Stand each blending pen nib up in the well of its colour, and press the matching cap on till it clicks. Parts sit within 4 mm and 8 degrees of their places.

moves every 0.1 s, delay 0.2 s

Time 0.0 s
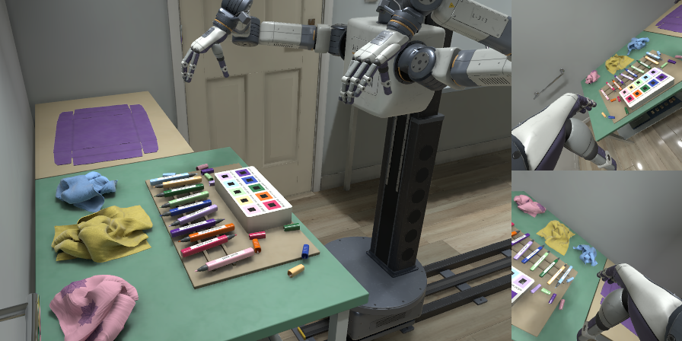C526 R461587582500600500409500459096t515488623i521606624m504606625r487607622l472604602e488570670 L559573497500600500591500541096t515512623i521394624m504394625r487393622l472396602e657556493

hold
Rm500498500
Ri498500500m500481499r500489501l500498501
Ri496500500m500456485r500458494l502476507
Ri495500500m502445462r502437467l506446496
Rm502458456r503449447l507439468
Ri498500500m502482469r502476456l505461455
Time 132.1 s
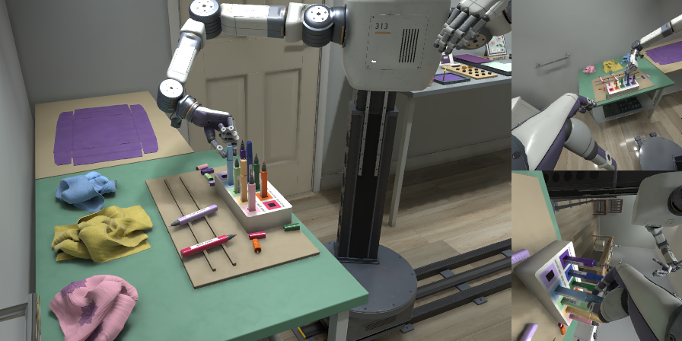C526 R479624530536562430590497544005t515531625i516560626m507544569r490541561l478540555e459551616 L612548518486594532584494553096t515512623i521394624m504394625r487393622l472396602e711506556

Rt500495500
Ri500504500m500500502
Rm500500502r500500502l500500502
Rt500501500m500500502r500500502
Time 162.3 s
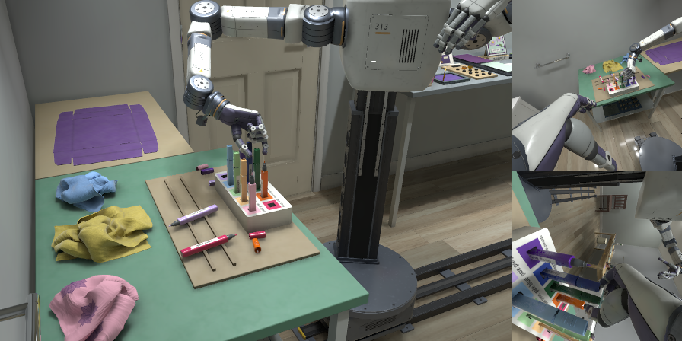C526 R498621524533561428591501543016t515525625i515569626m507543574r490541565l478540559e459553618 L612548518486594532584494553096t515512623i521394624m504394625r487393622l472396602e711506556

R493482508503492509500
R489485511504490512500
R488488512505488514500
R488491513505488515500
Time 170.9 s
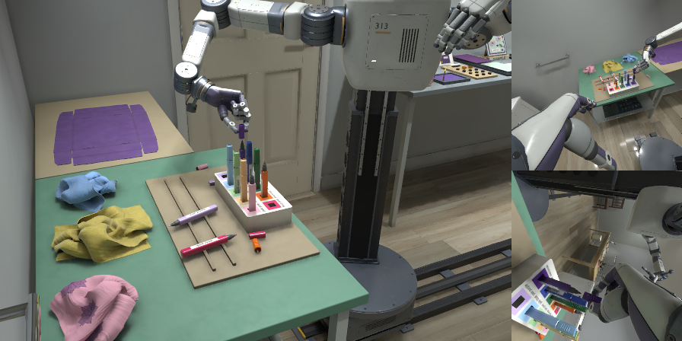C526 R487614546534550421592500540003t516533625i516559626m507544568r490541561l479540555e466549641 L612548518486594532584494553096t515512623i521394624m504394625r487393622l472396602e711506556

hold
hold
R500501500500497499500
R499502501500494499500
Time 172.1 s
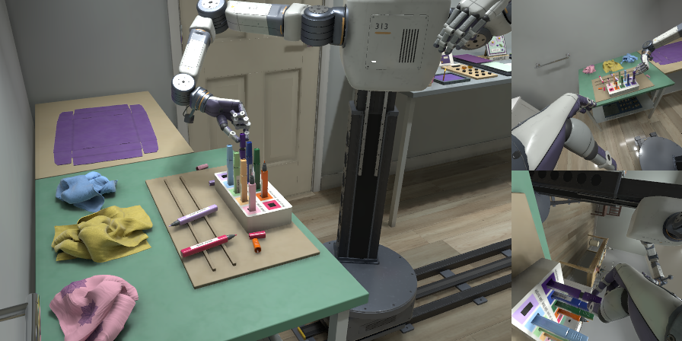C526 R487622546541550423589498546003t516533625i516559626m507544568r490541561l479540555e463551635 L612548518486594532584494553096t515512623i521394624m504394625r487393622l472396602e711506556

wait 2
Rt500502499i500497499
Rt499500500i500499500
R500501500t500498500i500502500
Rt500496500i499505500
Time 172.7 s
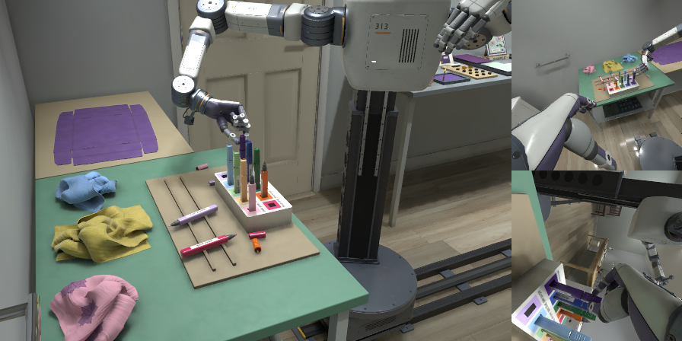C526 R487622546541550423589499546004t515532624i516559626m507544568r490541561l479540555e463551634 L612548518486594532584494553096t515512623i521394624m504394625r487393622l472396602e711506556

Rt500490500i499512500m500500502r500500501l500500501
Rt500482500i499520500m500499503r500500502l500500502
Rt500486500m500499504
Ri500509499m500499503r500500502l500500502
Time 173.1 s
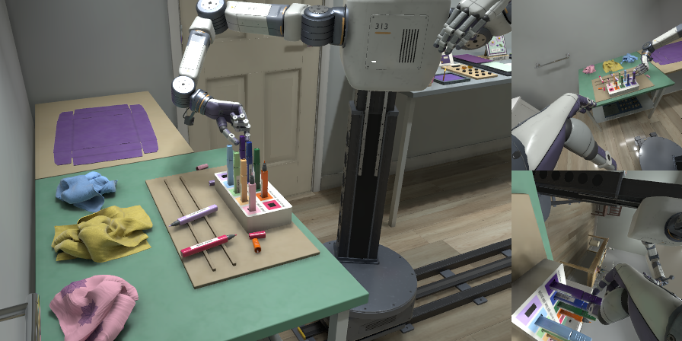C526 R487622546541550423589499546015t515526625i515567626m507544569r490541561l479540555e463551634 L612548518486594532584494553096t515512623i521394624m504394625r487393622l472396602e711506556

Rm499500503r500500502l500500502
Rr500500502
Rr500500502
Rl501500501
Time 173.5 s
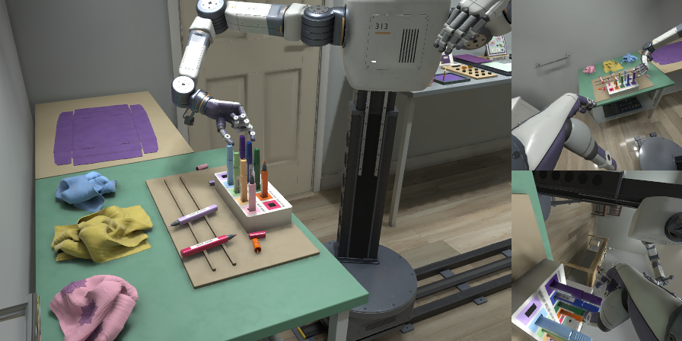C526 R487622546541550423589499546032t515514625i515580625m506543574r490541565l478540558e463551634 L612548518486594532584494553096t515512623i521394624m504394625r487393622l472396602e711506556

hold
R500499500l500499501
R499495501501500500500l500499501
R498489502502500501500
R494490506505499504500
R488498512509498507500
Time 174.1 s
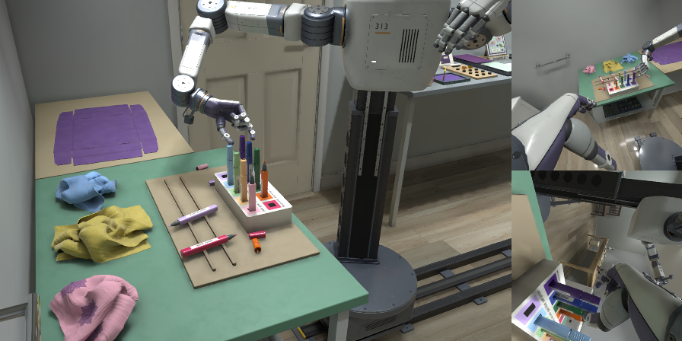C526 R487621547541550424589498546033t515514625i515580625m506543574r490541566l478539560e463551635 L612548518486594532584494553096t515512623i521394624m504394625r487393622l472396602e711506556

R483508515512496510500
R480516517514496511500
R479520518515496512500
R480521519516496512500
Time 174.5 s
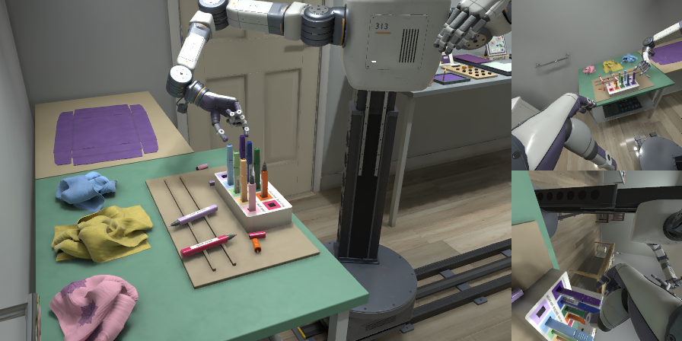C526 R480623553536567435586502550033t515514625i515580625m506543574r490541566l479539560e463548636 L612548518486594532584494553096t515512623i521394624m504394625r487393622l472396602e711506556

R480521518516496512500e497502492
R480521518516495512500
R480521518516495512500
R480522519516496512500
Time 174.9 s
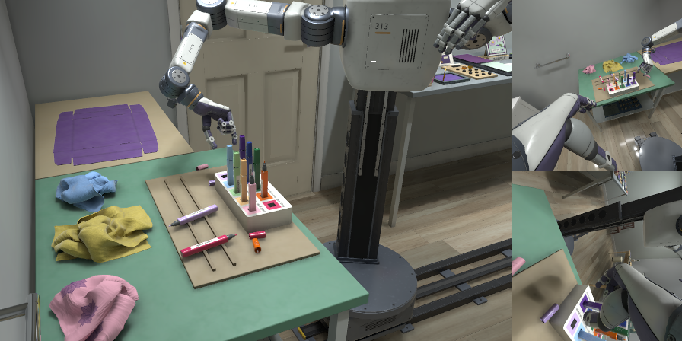C526 R472632561527585454583505556033t515514625i515580625m506543574r490541566l479539560e462548632 L612548518486594532584494553096t515512623i521394624m504394625r487393622l472396602e711506556

R480522518515496513500
R480521518515496513500
R481522518515496512500
R481522518516496512500
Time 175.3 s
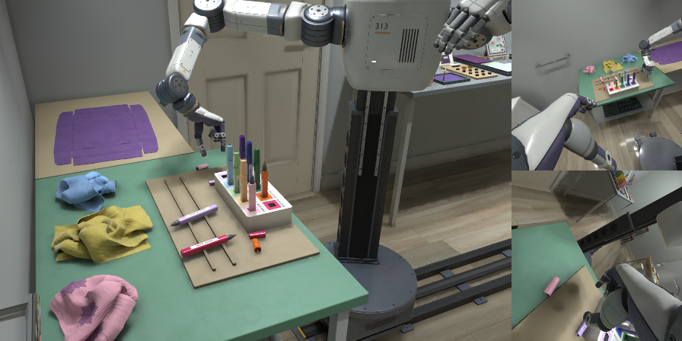C526 R463642570513596475578506562033t515514625i515580625m506543574r490541566l479539560e461549626 L612549518486594532584494553096t515512623i521394624m504394625r487393622l472396602e711506556

R483521516514496511500
R487518512511497509500
R492513508507498505500
hold
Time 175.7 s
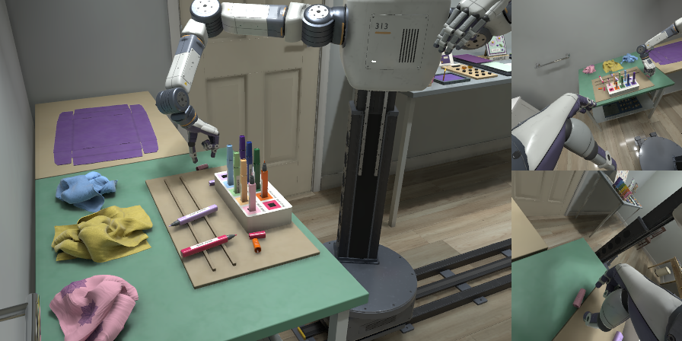C526 R455651577499600495574504567033t515514625i515580625m506543574r490541566l479539560e459552620 L612549518486594532584494553096t515512623i521394624m504394625r487393622l472396602e711506556

R499501501
hold
R500500500
R500501500
R499508500
R499515500
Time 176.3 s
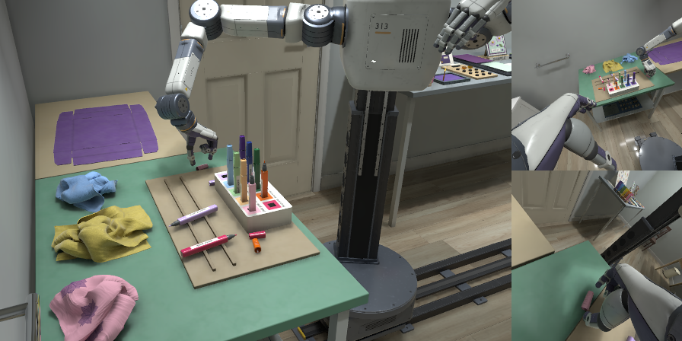C526 R454652578497600497573504568033t515514625i515580625m506543574r490541566l479539560e459552618 L612548518486594532584494553096t515512623i521394624m504394625r487393622l472396602e711506556

R499515500
R499511500
R500506500
R500506500501500500500
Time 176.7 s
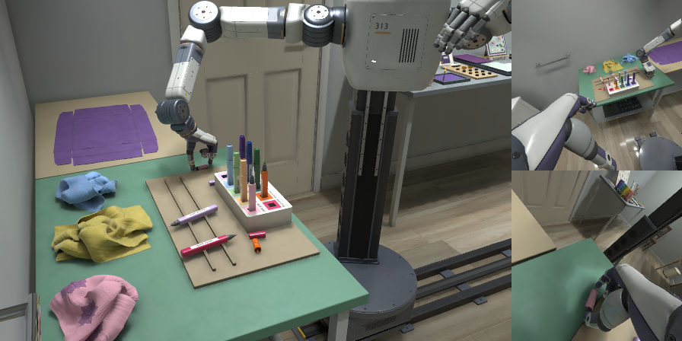C526 R454657578498600497573504568032t515514625i515580625m506543574r490541566l479539560e459554616 L612548518486594532584494553096t515512623i521394624m504394625r487393622l472396602e711506556

hold
hold
hold
Rt500511500i500488500
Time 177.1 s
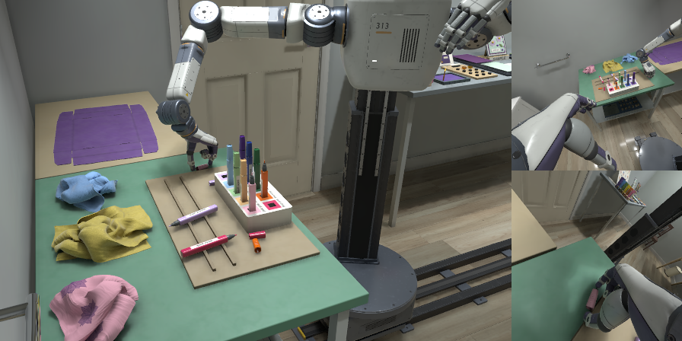C526 R454657578496600497574505568033t515514624i515580625m506543574r490541566l479539560e459554616 L613549518486594531584495553096t515512623i521394624m504394625r487393622l472396602e711506556

Rt501504500i501496500l500500499
Rt501509499i501493499m500500498r500500498l500501498
Rt501515498i501491498m501500497r500500497l501500497
Rr500500497l501501497
